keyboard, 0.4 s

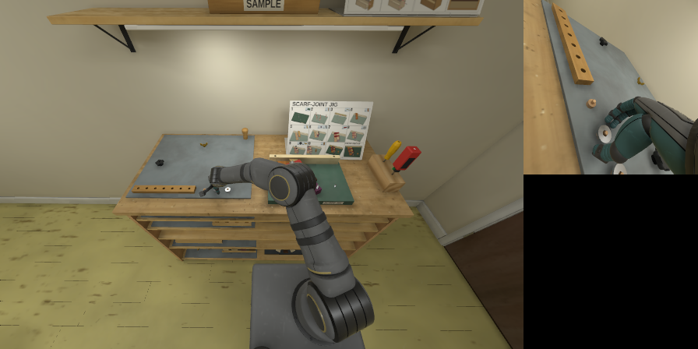R -213 659 491, 0 100 0, -50 0 87, 38, tips 12 14 104, 20 64 105, 5 65 106. Base. Head 0 49. Camera 1543, 0 75 66, 100 0 0

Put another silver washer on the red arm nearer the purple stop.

> x12 thumb 0 6 0 index 0 -7 0 middle 0 -8 0
